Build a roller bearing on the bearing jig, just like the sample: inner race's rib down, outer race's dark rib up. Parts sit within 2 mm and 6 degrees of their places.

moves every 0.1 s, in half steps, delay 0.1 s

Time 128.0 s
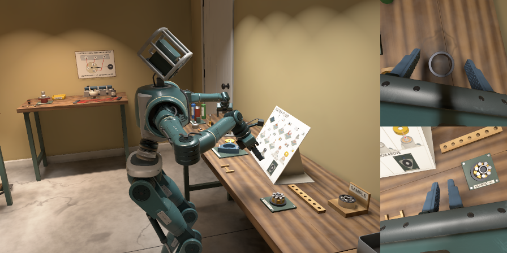C517 R573631554554584509516500401017e498593490 L563656813506579561599500489086e491604749

hold
hold
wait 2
L500510500500500500488
L502520500
L502530498
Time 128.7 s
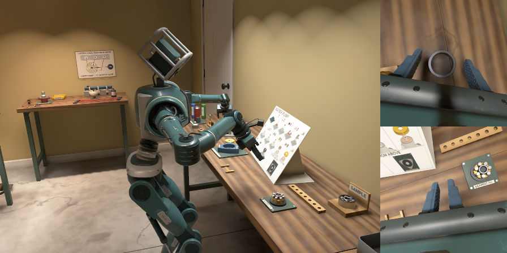C517 R573631554554584509516500401017e498593490 L563658813506579561599500489074e491605749

L502534498
L500532500
L500524500
L500512500
hold
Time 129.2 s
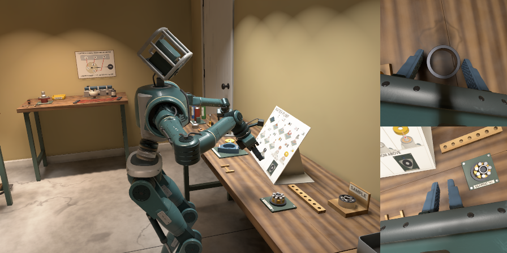C517 R573631554554584509516500401017e498593490 L563665813506579561599500489074e492608747

L500500500
L500500498500500500480
hold
hold
hold
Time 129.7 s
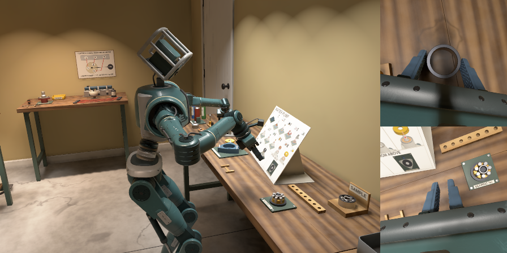C517 R573631554554584509516500401017e498593490 L563665812506579561599500489060e492608747

hold
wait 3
L500484502
L500464502
L500432500
L500408498
